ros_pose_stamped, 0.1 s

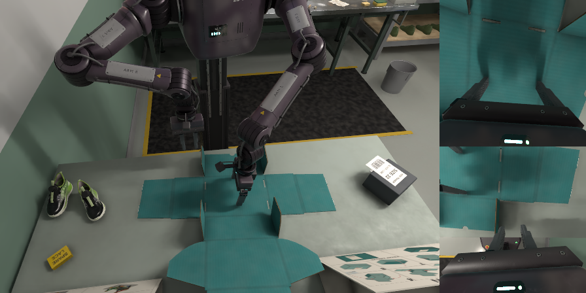R 320 -202 109, 17 -4 -98, -8 -100 2, 34. L 497 -72 17, -3 -15 -99, -99 17 0, 104. Base. Camera 974 -271 839, -63 18 -75, 28 96 -1
right_pose: {position: {x: 0.3204, y: -0.2015, z: 0.1092}, orientation: {x: 0.995, y: -0.037, z: 0.088, w: 0.015}}
right_gripper: {position: 0.0338}
left_pose: {position: {x: 0.4967, y: -0.0718, z: 0.0169}, orientation: {x: 0.642, y: -0.763, z: 0.050, w: 0.059}}
left_gripper: {position: 0.1041}
base: {forward: 0.0000, left: 0.0000, turn_left: 0.000}

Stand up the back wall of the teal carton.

right_pose: {position: {x: 0.3196, y: -0.2015, z: 0.1096}, orientation: {x: 0.995, y: -0.037, z: 0.088, w: 0.015}}
left_pose: {position: {x: 0.5027, y: -0.0649, z: 0.0197}, orientation: {x: 0.635, y: -0.768, z: 0.053, w: 0.061}}
